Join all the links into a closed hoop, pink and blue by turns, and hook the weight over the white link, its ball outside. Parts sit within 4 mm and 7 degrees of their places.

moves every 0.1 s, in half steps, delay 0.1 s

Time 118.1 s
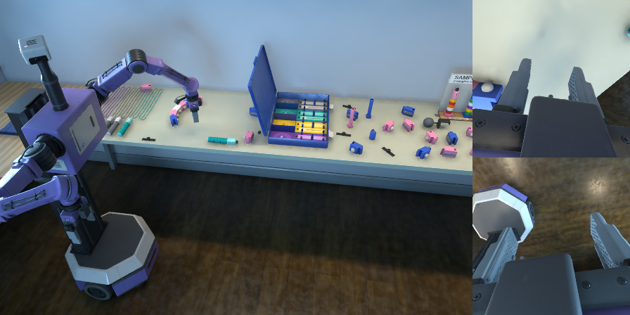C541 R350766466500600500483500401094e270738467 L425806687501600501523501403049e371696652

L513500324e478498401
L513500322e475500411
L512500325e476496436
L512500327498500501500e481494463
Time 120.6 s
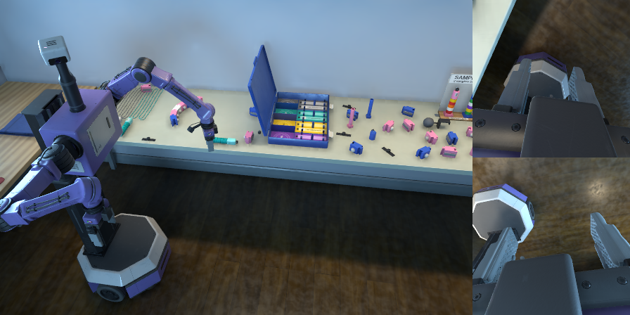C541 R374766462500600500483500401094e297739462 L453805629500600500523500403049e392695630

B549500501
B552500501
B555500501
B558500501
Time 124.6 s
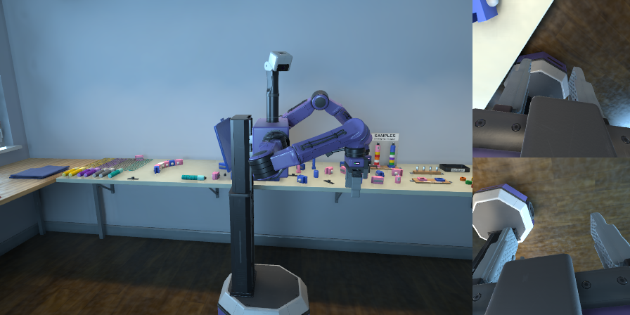C513 R603600528500600500486500401094e525572525 L677639696500600500526500403049e615529696

B521500500
B517500500
B513500500
B508500500
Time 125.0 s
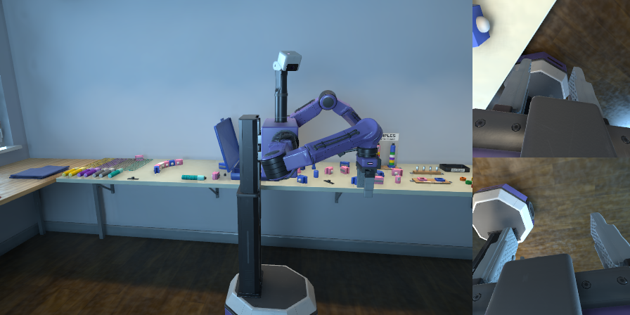C513 R612600527500600500486500401094e533572524 L685639695500600500526500403049e623529695

B504500500
hold
hold
hold
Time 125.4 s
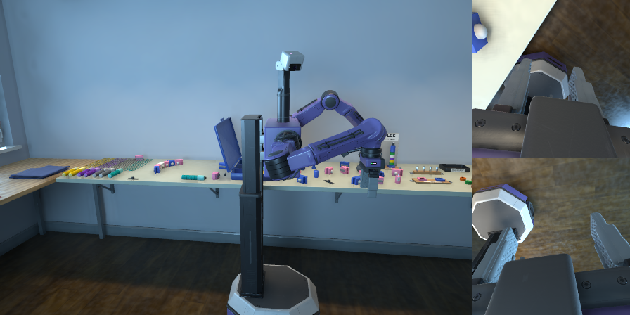C513 R613600527500600500486500401094e534572524 L687639695500600500526500403049e624529695

hold
L519500525500512500500
L538500551500526500500
L565500586500542500500
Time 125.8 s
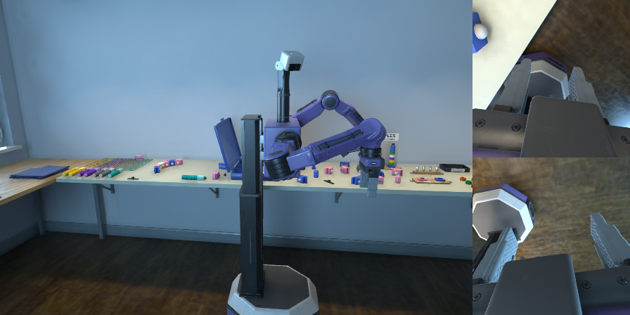C513 R613600527500600500486500401094e534572524 L688639697500600500523500403049e625530697

L584502611500554500500
L594502624500562500500
L593502628500562500500
L583500613502554499500
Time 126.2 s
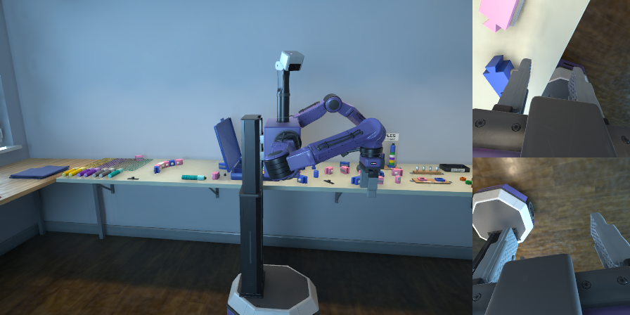C513 R613600527500600500486500401094e534572524 L701639714499600500493500400049e634538712

L566500592502544499500
L540500557501528497500
L520498528
L507498508
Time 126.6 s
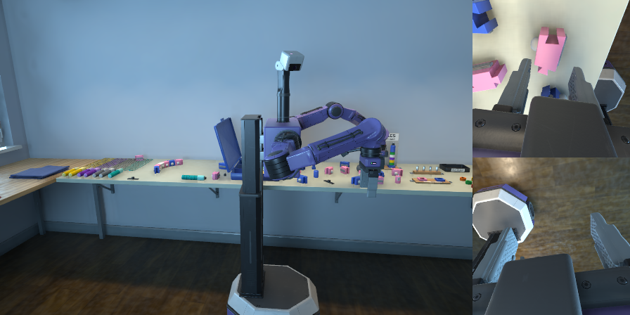C513 R613600527500600500486500401094e534572524 L711640728499600500470500405049e637547721

hold
hold
hold
hold
L500526496
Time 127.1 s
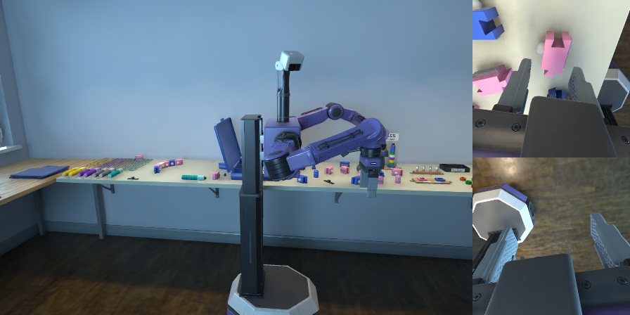C513 R613600527500600500486500401094e534572524 L712639729500600500469500405049e637547721

L501552491500502500500
L501572491
L502570495
L499548498
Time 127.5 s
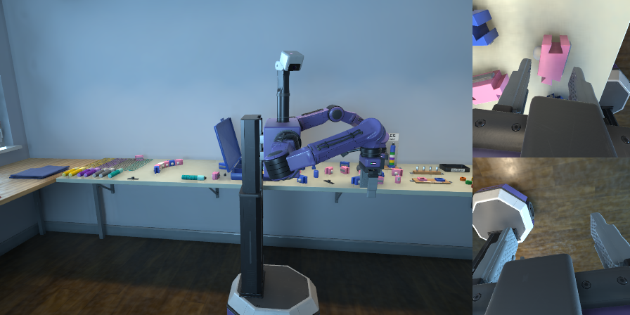C513 R613600527500600500486500401094e534572524 L712647727500600500468500405049e639553720

L500524500
hold
hold
L500500500
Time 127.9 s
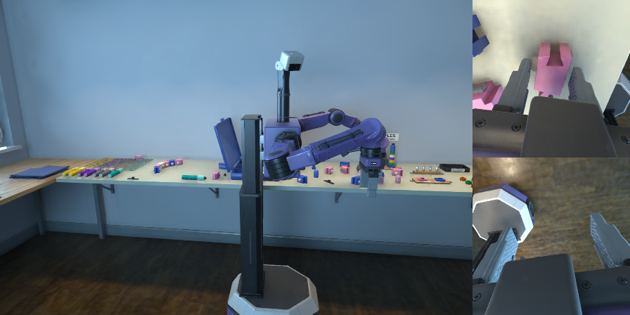C513 R613600527500600500486500401094e534572524 L712652727500600500468500405049e640555720

hold
L500500500500500500460
L500500500500500500460
L500500500500500500465
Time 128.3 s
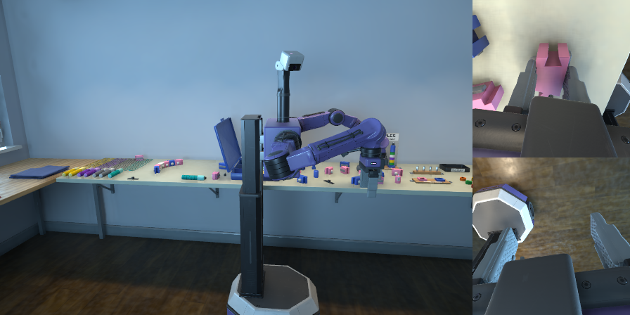C513 R613600527500600500486500401094e534572524 L712652727500600500468500405034e640555720

hold
L500482500
L498450501
L484420487
L457406463
